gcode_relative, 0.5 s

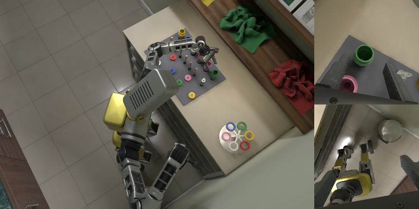R 280 -189 473, 0 0 -100, 0 -100 0, 110. L 407 519 151, 58 -27 -77, -43 -90 0, 59. Base. Camera 218 -345 1666, -7 32 -95, 97 24 1

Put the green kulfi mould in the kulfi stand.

T2 G91 G1 X27.1 Y-10.1 Z-47.2
